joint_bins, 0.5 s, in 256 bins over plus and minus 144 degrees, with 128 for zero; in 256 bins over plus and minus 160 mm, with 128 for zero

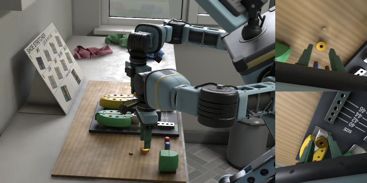R joints 125 22 -85 90 92 -95 -151, 536 -75 92, 0 0 -100, -63 77 0, 36. L joints 136 49 -106 110 -83 81 75, 493 238 54, 0 0 -100, 26 -96 0, 44. Torso joints 325. Base. Camera 485 1466 757, 3 -92 -39, -100 -5 3

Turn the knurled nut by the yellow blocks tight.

128 128 128 128 128 128 127 0 128 128 128 128 128 128 128 101 128 128 128 128
